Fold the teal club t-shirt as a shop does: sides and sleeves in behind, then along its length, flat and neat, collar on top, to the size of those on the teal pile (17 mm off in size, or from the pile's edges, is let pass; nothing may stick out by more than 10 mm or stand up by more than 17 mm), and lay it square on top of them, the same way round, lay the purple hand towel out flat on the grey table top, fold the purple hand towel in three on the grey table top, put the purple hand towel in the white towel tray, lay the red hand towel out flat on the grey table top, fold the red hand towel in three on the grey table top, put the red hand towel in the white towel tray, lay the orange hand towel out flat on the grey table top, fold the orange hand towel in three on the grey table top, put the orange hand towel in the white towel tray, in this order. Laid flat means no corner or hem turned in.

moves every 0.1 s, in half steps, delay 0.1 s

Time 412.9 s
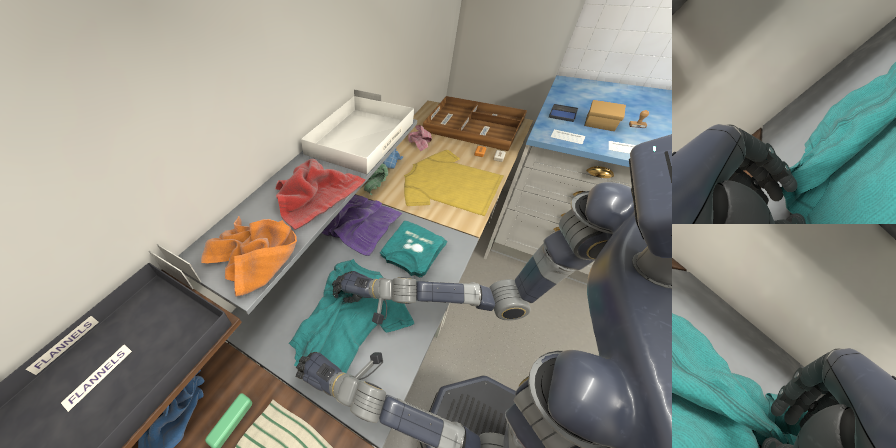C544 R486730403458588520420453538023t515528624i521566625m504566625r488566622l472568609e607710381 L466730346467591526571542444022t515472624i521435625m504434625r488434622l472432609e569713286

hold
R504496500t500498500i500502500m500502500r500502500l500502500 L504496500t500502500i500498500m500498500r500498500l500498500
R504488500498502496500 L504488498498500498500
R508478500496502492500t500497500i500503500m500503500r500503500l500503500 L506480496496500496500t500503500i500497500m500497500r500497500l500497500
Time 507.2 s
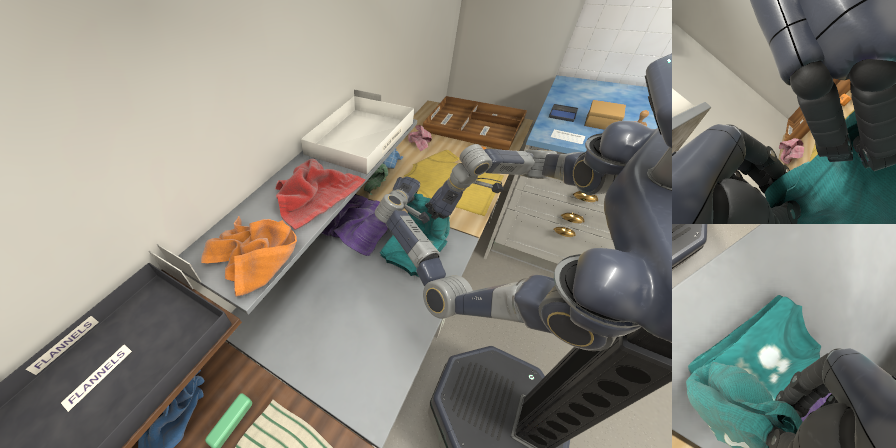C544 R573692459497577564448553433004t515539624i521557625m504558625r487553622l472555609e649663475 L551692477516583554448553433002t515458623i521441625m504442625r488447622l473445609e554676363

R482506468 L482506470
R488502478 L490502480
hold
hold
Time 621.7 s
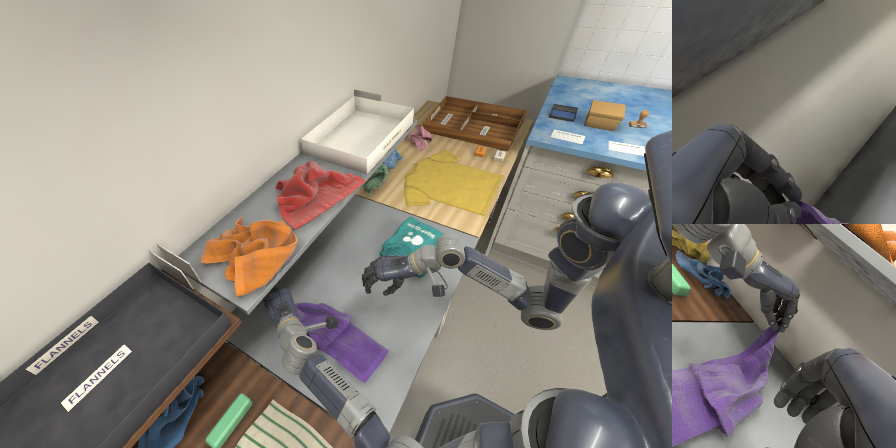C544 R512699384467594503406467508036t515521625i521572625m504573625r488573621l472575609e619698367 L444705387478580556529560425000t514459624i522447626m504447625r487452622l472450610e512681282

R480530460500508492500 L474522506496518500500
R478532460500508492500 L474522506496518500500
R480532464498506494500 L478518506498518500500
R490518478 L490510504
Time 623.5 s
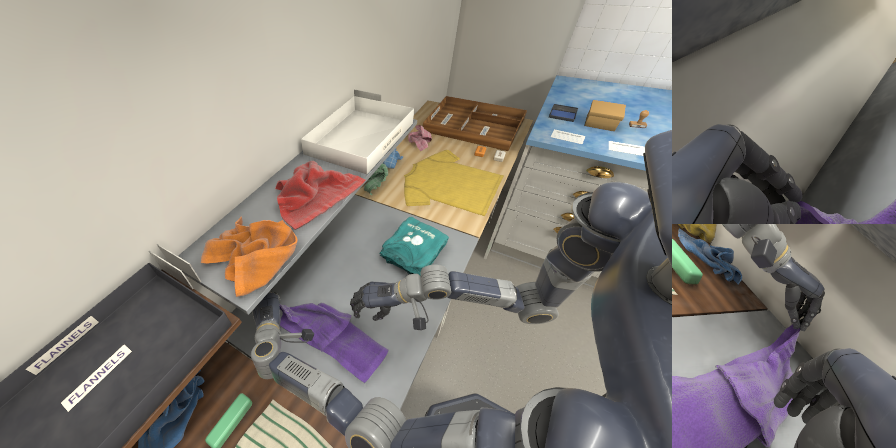C544 R501712373465593508408464517036t515521625i521572625m504573625r488573621l472575609e617698369 L437712388489582556516557420000t514459625i522447626m504447625r487453622l472451610e504671293

R454534482508510528500
R454536482506508528500
R452536484506508528500
R454534484506508526500
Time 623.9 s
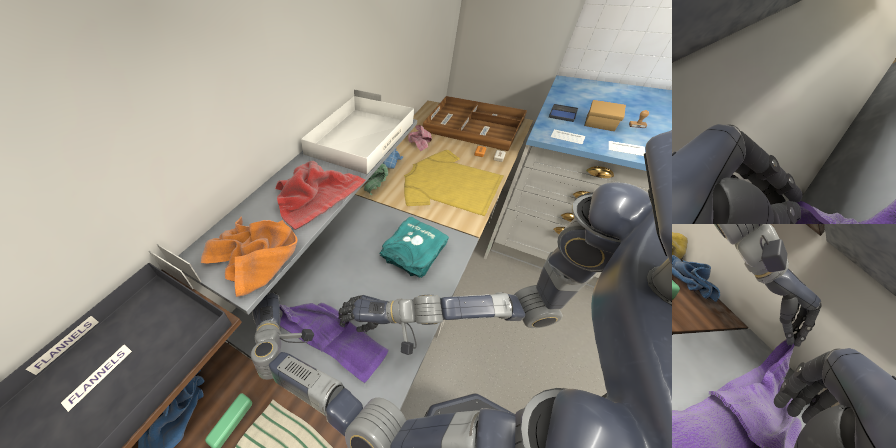C544 R490719370449585514417447520036t515521625i521572625m504573625r488573621l472575609e616698369 L437712388489582556516557420000t514459625i522447626m504447625r487453622l472451610e504671293

R456534482506508526500
R454534484506510528500
R456532484506508526500
R470516488504504518500
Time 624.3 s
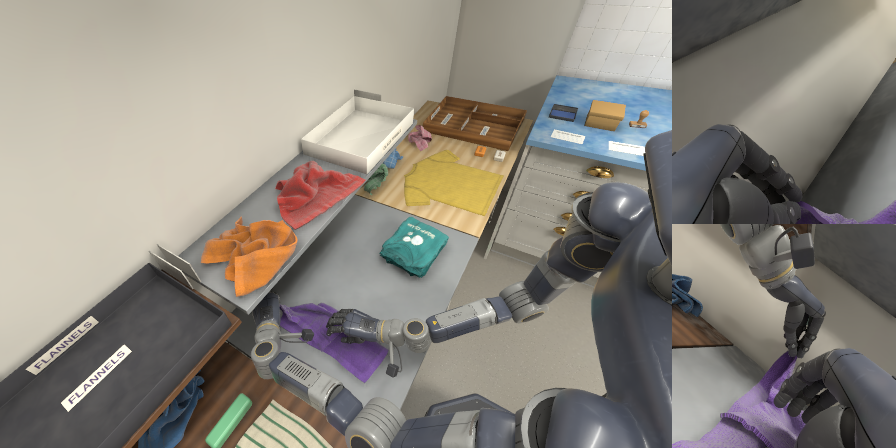C544 R479727366434572522431431522036t515521625i521572625m504573625r488573621l472575609e606697373 L437712388489582556516557420000t514459625i522447626m504447625r487453622l472451610e504671293

hold
hold
hold
hold
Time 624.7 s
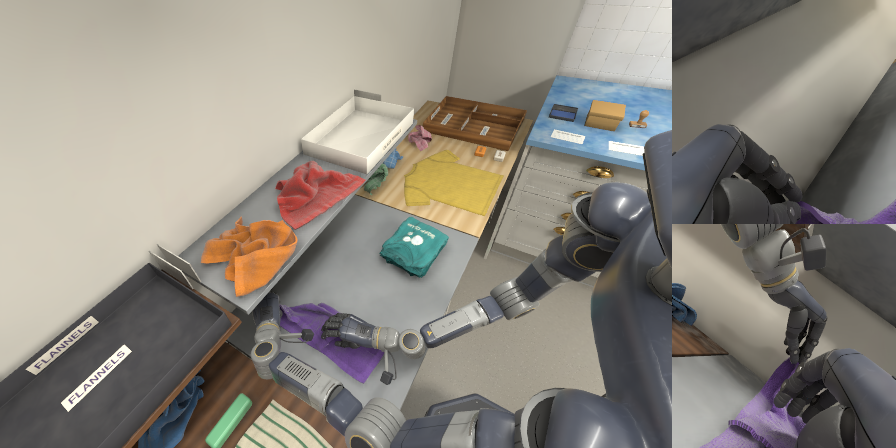C544 R478727366433571522432430522036t515521625i521572625m504573625r488573621l472575609e604696374 L437712388489582556516557420000t514459625i522447626m504447625r487453622l472451610e504671293

hold
R496502498
R492506496500500502500
R492506496
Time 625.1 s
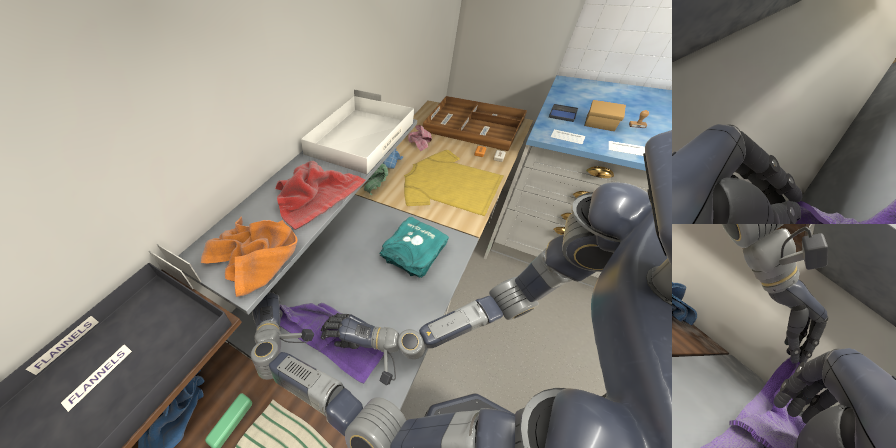C544 R477728366433571522433429522036t515521625i521572625m504573625r488573621l472575609e603696374 L437712388489582556516557420000t514459625i522447626m504447625r487453622l472451610e504671293

R492506496
R492504498
R492504500i500499500m500499500l500499500
R492502502
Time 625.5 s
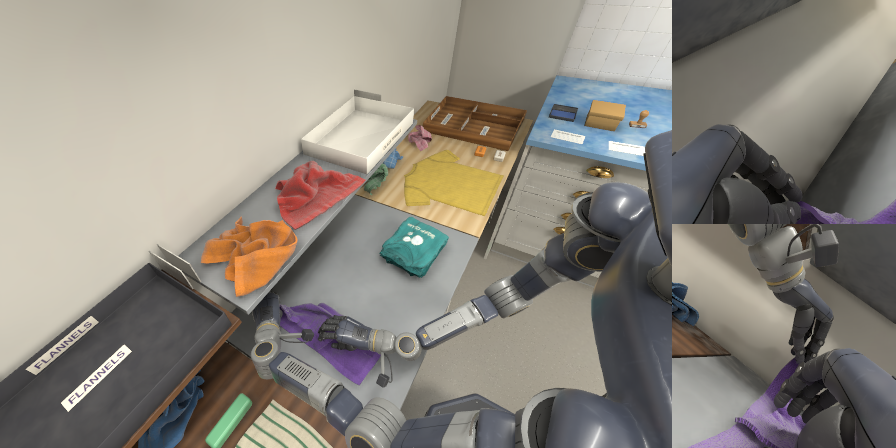C544 R475729366433571522433429522035t515523624i521572625m504572625r488573621l472575609e599695375 L437712388489582556516557420000t514459625i522447626m504447625r487453622l472451610e504671293

R494502506t500501500i499500500m500501500r500498500l500498500
R494502506t500499500i500499500m500499500r500499500l500499500
R494502506t499500500m500501500r500497500l500497500
R492500506t500499500m500498500r500500501l501500500
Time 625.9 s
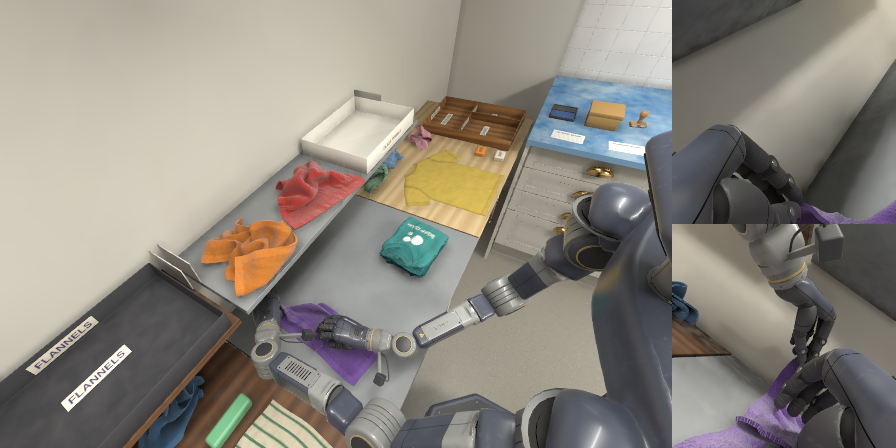C544 R473729367433571522433429522032t515524624i521571625m504572625r488571621l472573609e598695376 L437712388489582556516557420000t514459625i522447626m504447625r487453622l472451610e504671293

R492500508m500501500r500499500l501499500
R492500508m500498500r500501500
R492500508t500499500m500501500r500499500l500499500
R490500508t500503500i500498500m500499500r500496500l500496500
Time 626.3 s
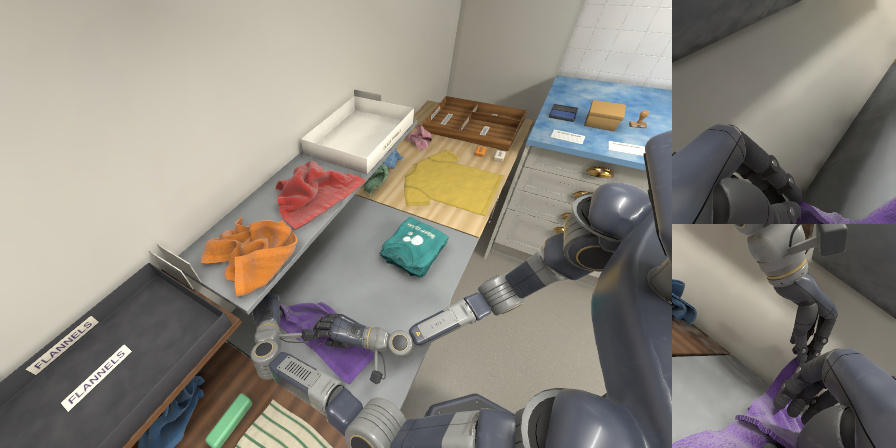C544 R471730368433571522433429522031t515525624i521571625m504571625r488571622l473572609e595694376 L437712388489582556516557420000t514459625i522447626m504447625r487453622l472451610e504671293

R490500508t500499500m500498500r500499500l500499500
R490500508t500502500m500499500r500497500l500497500
R490498508t499497500m500498500r500502500l500502500
Rt499497501
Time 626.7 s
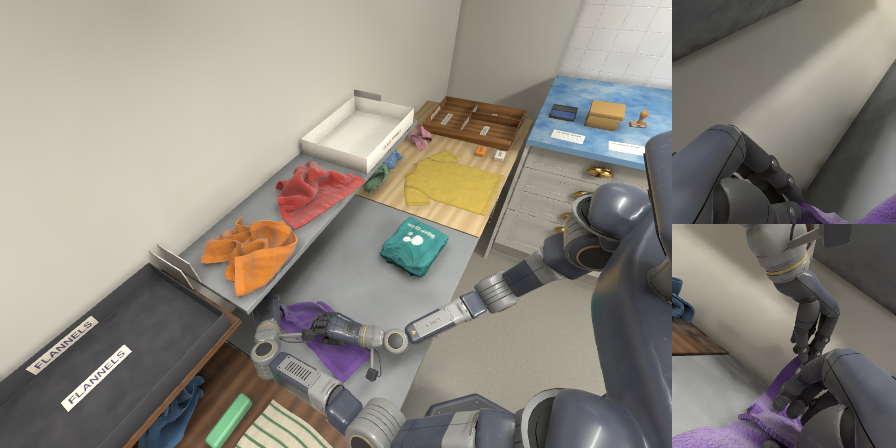C544 R468730370433571522433429522028t515527624i521569625m504570625r488569622l473571609e593693377 L437712388489582556516557420000t514459625i522447626m504447625r487453622l472451610e504671293

Rt499496501r500502500
Rt499496501
hold
R502500502500500498500t499495500i500501500m500501500r500501500l500501500
R498502504496502488500
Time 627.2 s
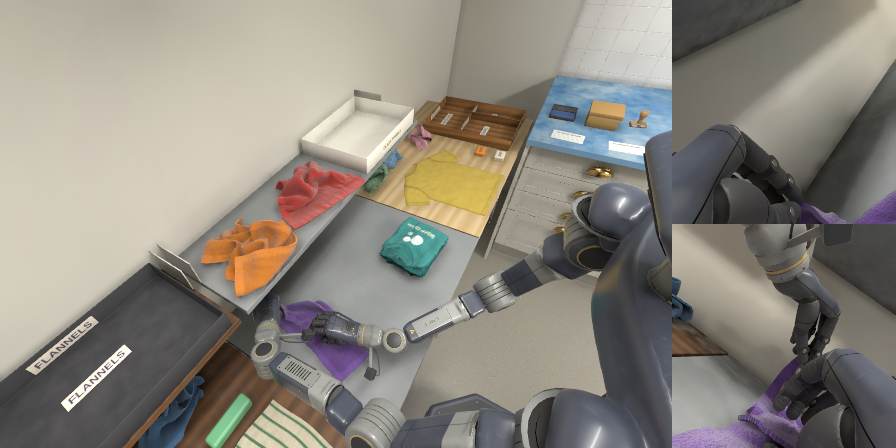C544 R468730370433571522433429522029t515525624i521569625m504569625r488570622l473572609e593693377 L437712388489582556516557420000t514459625i522447626m504447625r487453622l472451610e504671293

R492504504492502478500t499494500i500502500m500502500r500502500l500502500
R490504504490502474500t499493501
R490504504490502474500t500492501i500502500m500502500r500502500l500502500
R490504504490502474500t500492501
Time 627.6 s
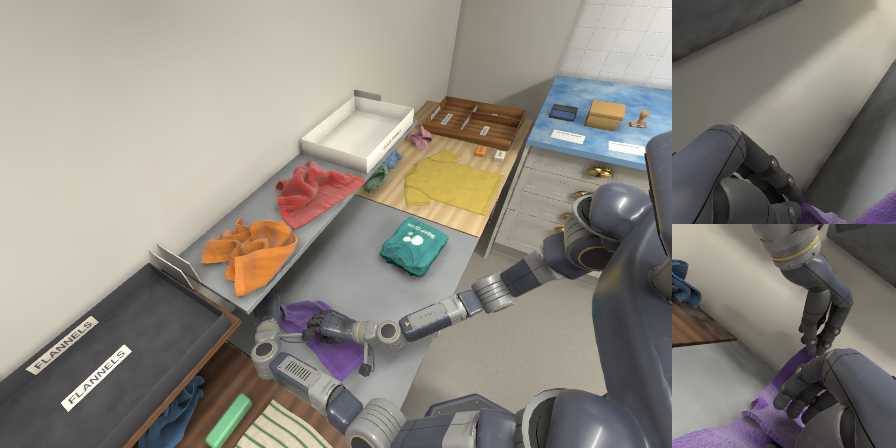C544 R467730371446582519423442527032t515524624i521571625m504571625r487572622l473574609e589691377 L437712388489582556516557420000t514459625i522447626m504447625r487453622l472451610e504671293

R490506504490502474500t500491501i500502500m500502500r500502500l500502500
R492508504490502474500t501491501
R494508504492502472500t501490501i500502500m500502500r500502500l500502500
R494508504492502472500
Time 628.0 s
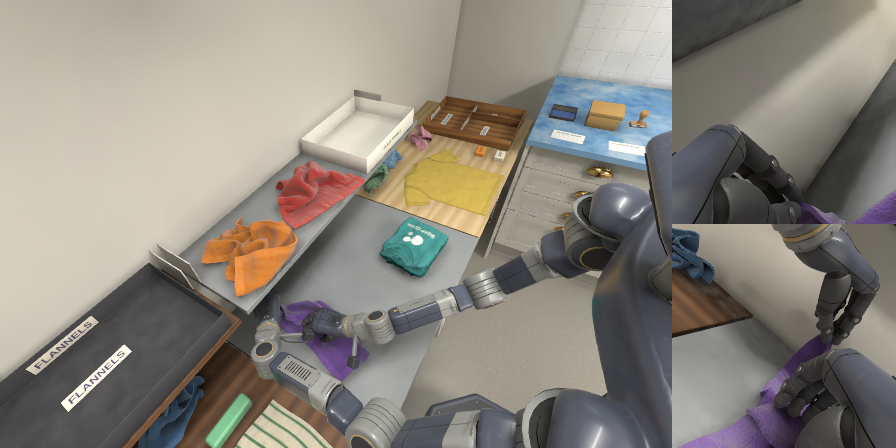C544 R465731371466593512413463532037t514521624i521573625m504573625r487574622l473576609e581687378 L437712388489582556516557420000t514459625i522447626m504447625r487453622l472451610e504671293

R496508502490504474500t501490500i500502500m500502500r500502500l500502500
R498508502490504474500t501490500
R500506500492502474500t501497500i500499500r500497500l500497500
Rt501508500i500496500m500498500r500493500l500493500
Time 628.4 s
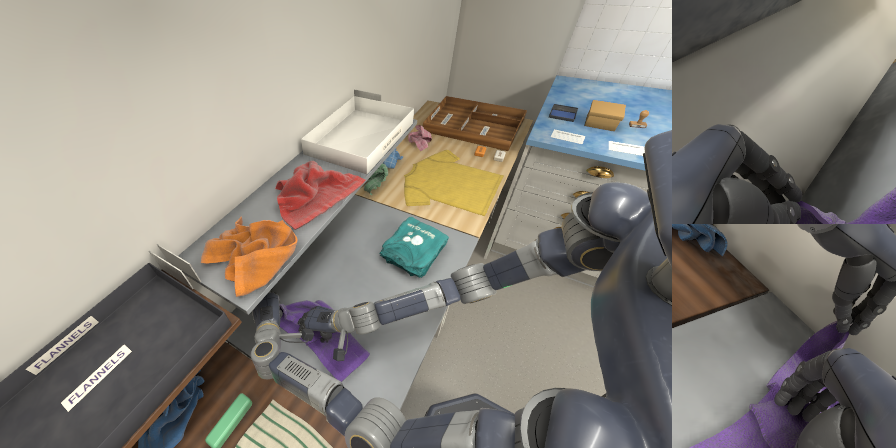C544 R464732372482598507408481536044t515516624i521575625m504575625r487576622l473578609e573681379 L437712388489582556516557420000t514459625i522447626m504447625r487453622l472451610e504671293

R506502500500500498500t501517498i500493499m500496499
R506502500502500504500t502521496i500491498m500495499
R506502502502502506500t501517496i500492498m500495499r500497500l500498500
R506500500502502506500t501511497i500493499m500495500r500497500l500497500
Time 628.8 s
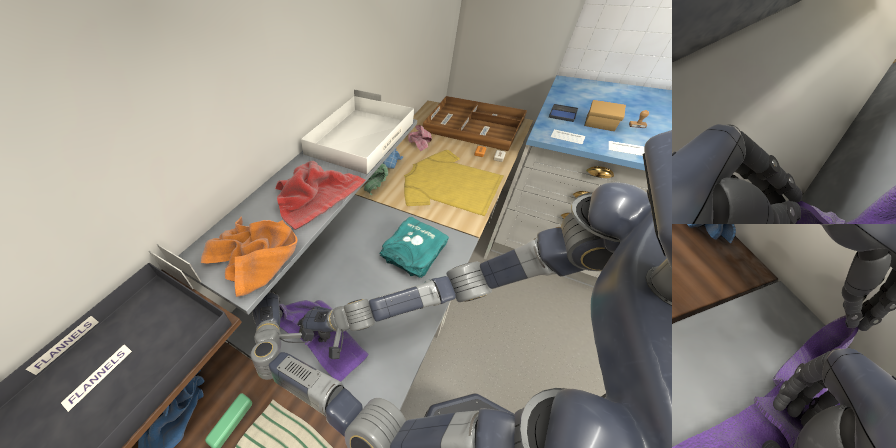C544 R464733371485599506408484536020t516534622i521566624m504571624r487569622l472571609e574682379 L437712388489582556516557420000t514459625i522447626m504447625r487453622l472451610e504671293

R506498498502500506500t500506499m500495500r500496500l500496500
R506498498t500504500i500496500m500496500r500496500l500496500
R508498498502500504500t500505499i500495499m500496499r500496500l500496500
R510498498502500504500m500496499r500496500l500496500
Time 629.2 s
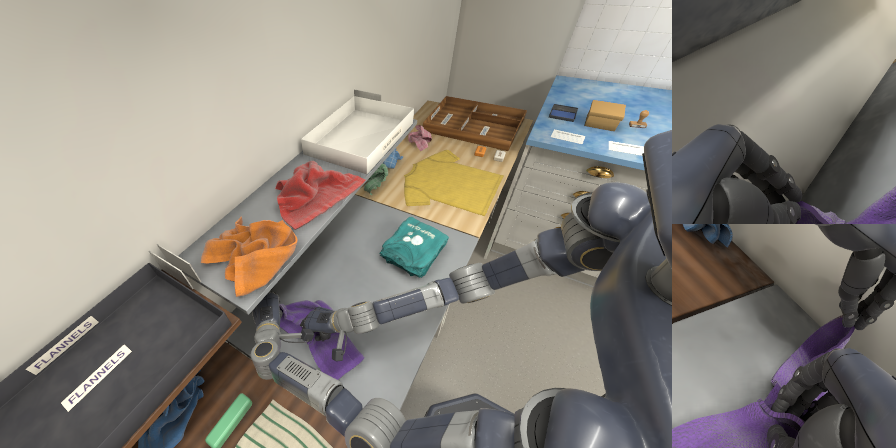C544 R465732371482598507409480536009t516540621i521562624m504566624r487565622l472567610e576684379 L437712388489582556516557420000t514459625i522447626m504447625r487453622l472451610e504671293

R510500498502500504500t500505499i499494499m500496500r500496500l500496500
R510500498502500506500t500505499
R510498496t500506498m500497499
Rt500505499m500497500r500497499l500498500
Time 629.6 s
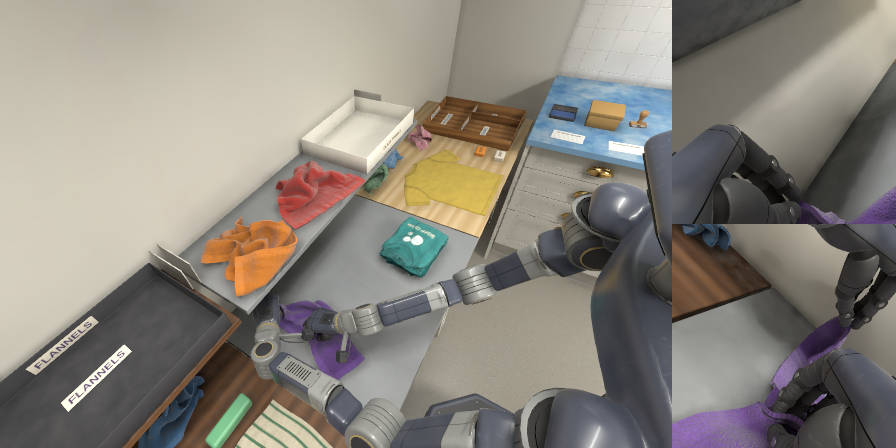C544 R467732371478597509410476535006t516541621i520561625m504563625r487561622l472562610e579686379 L437712388489582556516557420000t514459625i522447626m504447625r487453622l472451610e504671293

R504498500t500501500i500496499
Rt499498501i500497499m500499500
Rt499497501i500497500r500498500l500498500
Rt499496501i500498500
Rt499496501i500499500
